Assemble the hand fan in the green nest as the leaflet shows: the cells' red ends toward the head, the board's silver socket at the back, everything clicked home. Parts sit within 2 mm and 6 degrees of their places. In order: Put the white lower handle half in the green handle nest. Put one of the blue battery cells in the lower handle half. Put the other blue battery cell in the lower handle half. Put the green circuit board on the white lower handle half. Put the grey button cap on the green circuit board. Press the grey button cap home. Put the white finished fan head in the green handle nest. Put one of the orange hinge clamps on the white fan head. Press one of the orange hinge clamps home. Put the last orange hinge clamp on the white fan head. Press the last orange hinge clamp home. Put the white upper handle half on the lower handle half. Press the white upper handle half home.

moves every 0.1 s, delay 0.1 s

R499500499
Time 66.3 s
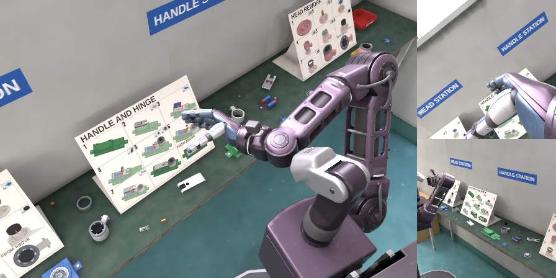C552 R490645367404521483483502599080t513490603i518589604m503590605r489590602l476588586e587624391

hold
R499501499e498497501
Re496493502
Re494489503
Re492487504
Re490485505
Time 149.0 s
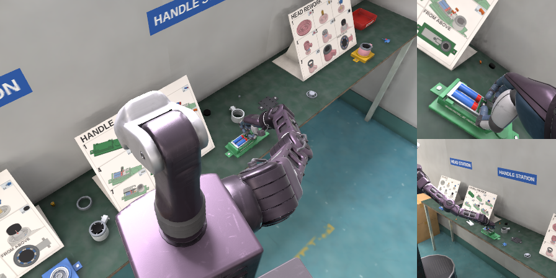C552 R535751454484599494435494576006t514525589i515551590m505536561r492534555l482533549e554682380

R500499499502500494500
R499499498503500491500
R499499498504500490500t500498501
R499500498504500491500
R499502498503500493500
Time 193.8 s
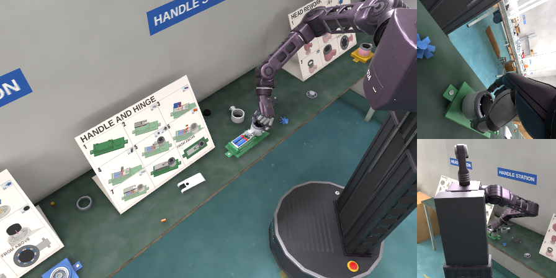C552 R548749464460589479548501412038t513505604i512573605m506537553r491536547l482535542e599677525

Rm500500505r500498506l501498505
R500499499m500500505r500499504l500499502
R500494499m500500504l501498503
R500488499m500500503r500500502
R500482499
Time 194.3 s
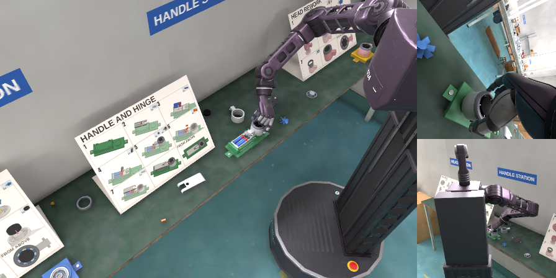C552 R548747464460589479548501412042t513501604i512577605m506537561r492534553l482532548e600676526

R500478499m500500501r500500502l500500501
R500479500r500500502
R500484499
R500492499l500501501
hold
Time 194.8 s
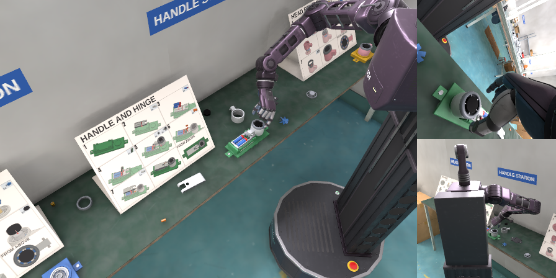C552 R548739464460589479548501412042t513501604i512577605m506537562r492534555l482532549e600672529

hold
R501506499500499499500t500499500i500502500e496500498
R501512500500498497500
R501517500500498497500
R501517500501498498500t500499500
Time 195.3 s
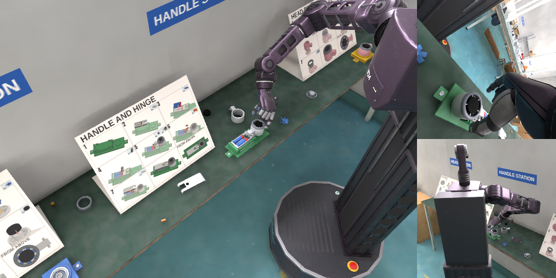C552 R548742464463590478550500413044t513501604i512578605m506537562r492534556l482533550e598673527

R501516499
R501513499
R500508499
R500503499
hold
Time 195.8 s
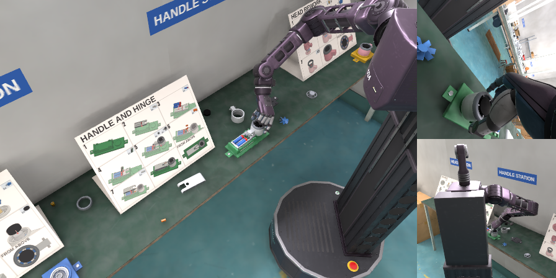C552 R548748464463591479551500414045t513500604i512579605m506537562r492534556l482533550e598676525

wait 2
Rt500506500i500495500
hold
Ri500495500
Rt500504500i500495500
Rt500504500i500495500
Rt500504500i500495500
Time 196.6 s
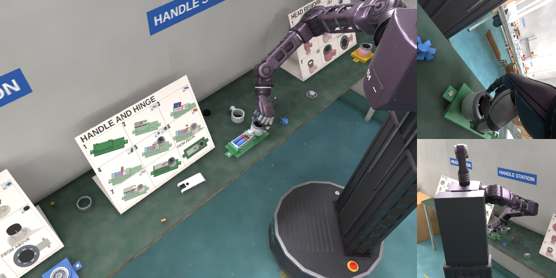C552 R548748464463591479551500414035t513506604i512572605m506537562r492534556l482533550e598676525

Rt500500501i500495500
Rt500503500
Rt500509500i501492500m500500498r500500498l500500499
Rt501514499i502489499m500500497l501500498
Ri501489499r500500497
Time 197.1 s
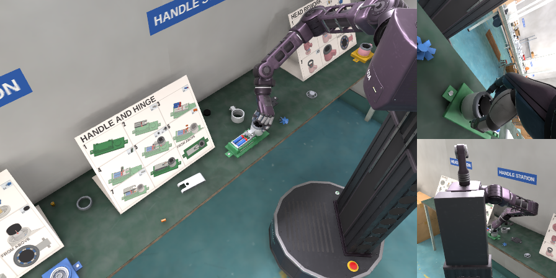C552 R548748464463591479551500414032t513508605i512569605m506537561r492534555l482533549e598676525

R500497499t501514499i501487499m500500497l501500498
R500495499501501499500r500500498l500500498
R500495499502501498500m500500497r500500498l500500498
R500497498503502497500r500500498l500500498
R500498498504502497500
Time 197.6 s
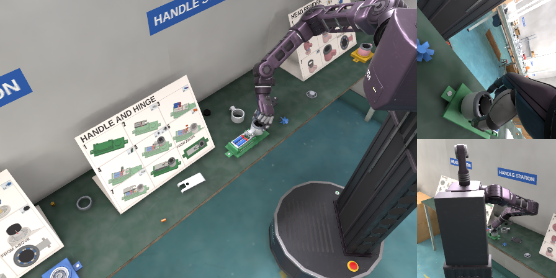C552 R548746464465591481550501413031t513508605i513569606m506537557r492534551l482533546e597675525

R500498498504501497500m500500498r500500498l500501498
R500498499503501497500
R499498499503501497500
R500498499503502496500m500501498r500501498l500501499
R500498498504502497500
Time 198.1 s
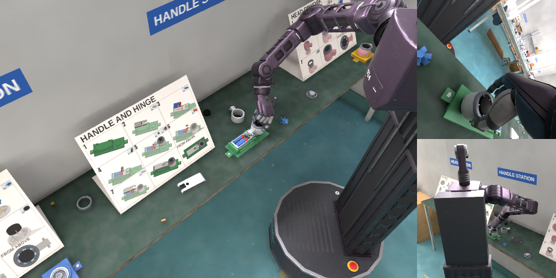C552 R548746464469594487548503412031t513508605i513568606m506537555r492534549l482534544e595675525

R500498498503502497500
R500499498503501497500
R500499499
Rr500501499
hold
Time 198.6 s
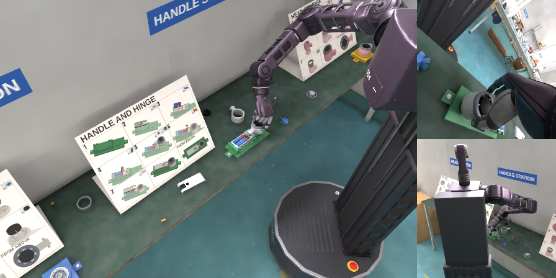C552 R548746464473596492546505411032t513508605i513569606m506538553r492535548l482535543e593674524

hold
hold
R501501499500502501500
R501503499500503501500
R501506499
R500507499500501501500
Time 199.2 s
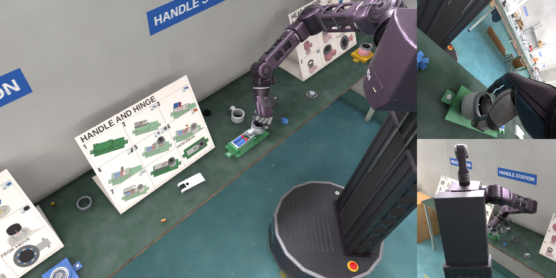C552 R548747464472596492544505410032t513508605i513569606m506538553r492536547l482535543e594675524

R500505499
R500502499
hold
hold
Rt500507500i500494500
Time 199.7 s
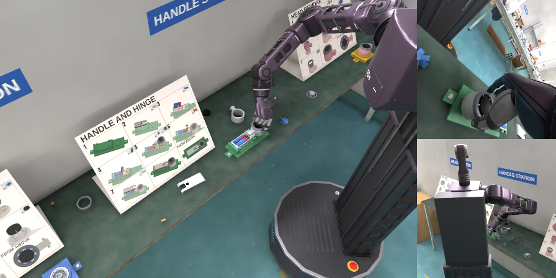C552 R548748463471595492544506410032t513508605i512569606m506538553r492536547l482535543e594675524

Rt500501500i500499500
Rt500498500i500502500
Rt500496500i500504500
Rt500493500i500507500m500499502r500500501l500500501
Rm500499505r500497503l500499503
Rt500497500m500498506r500499505
Rm500499506r500499503l501498503
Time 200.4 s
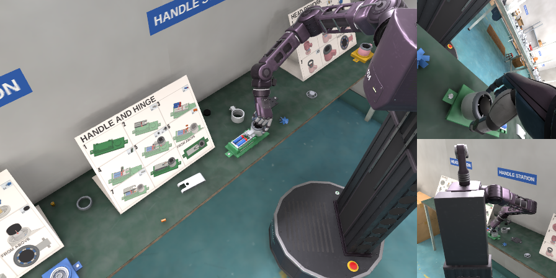C552 R548748463471595492544506410042t513501605i512576606m506537556r492534549l482534545e594675524

R501497499t500501500m500500504r500500502l501499503
R501492499m500501503r500501503l501499502
R500485499r500500503
R500479499l500500501
R500479499r499500502l500500501
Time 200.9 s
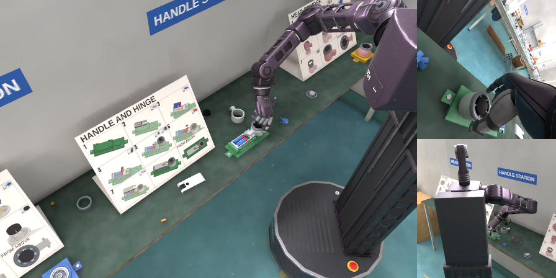C552 R548744463471595492544506410042t513502605i512577606m506537562r492534554l483532548e594673525

R501482499l500500501
R501488499r500500501l500500501
hold
hold
hold
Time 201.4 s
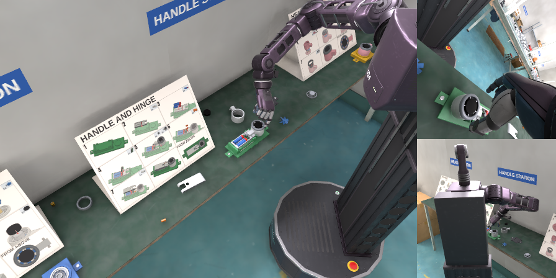C552 R548738464471595492544506410042t513502605i512577606m506537562r492534556l482532550e595671527

hold
Rt500499500i500502500
Rt500495500i500506500
Rt500491499i500509499
Rt500489498i500509498
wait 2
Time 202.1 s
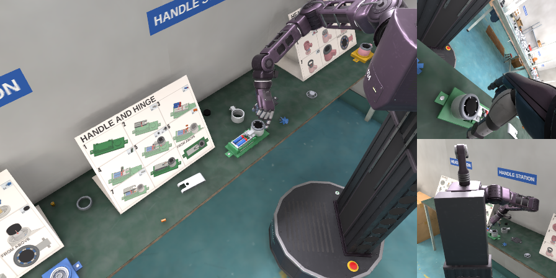C552 R548738463471595492544506410058t513491603i512588604m506537562r492534556l482532550e595671527

Rt500498500
hold
hold
hold
R499499500501502502500t500505502i500494501
R498499502502505504500t500510499i500486495
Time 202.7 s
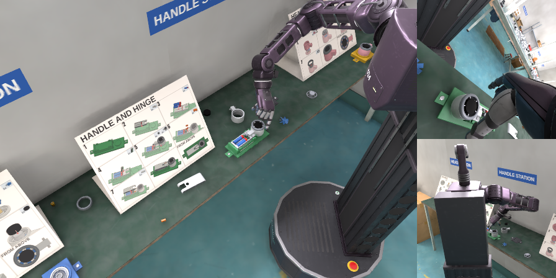C552 R548738464471595493543506410059t513490603i512587604m506537562r492534556l482532550e595671527

R498498504503509506500t500511496i500484489
R497498505504511508500t500511492i501488487
R496497506505513511500t500512488i501491492
R495497506506515512500t500512490i501490497
R495496506507516512500t501511493i501490499
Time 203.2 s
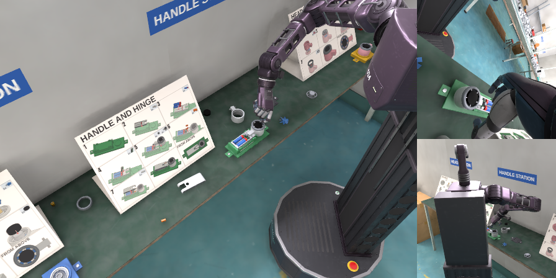C552 R546737467457590506524518404029t513510593i513565592m506537562r492534556l482532550e599669530

R495496506507515512500t501509498i502488500
R495497506507514511500t501512500i500495500
R496498505506513509500t501509500i501495500
R497498504505510507500i500497500
R497498502503506505500t500501499i500497499
